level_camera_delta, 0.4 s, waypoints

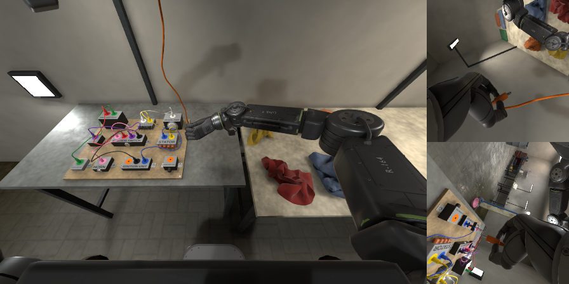R -97 407 393, -75 44 49, -55 -3 -83, 3, tips 14 28 91, 15 50 92, 5 36 62, -8 33 56, -18 33 50. L -92 2 352, 2 37 93, -100 6 0, 2, tips 16 -29 90, 15 -48 91, 6 -38 53, -8 -36 47, -19 -36 42. Base. Head 0 50. Camera 621, 0 77 64, 100 0 0

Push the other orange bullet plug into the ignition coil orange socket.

R500499500500500500497t502515491i503485490m500500495r500500497l500500498 L495501502500500500498t500494497i501506497m500500501r500500500l500501501 B500500500 E499500
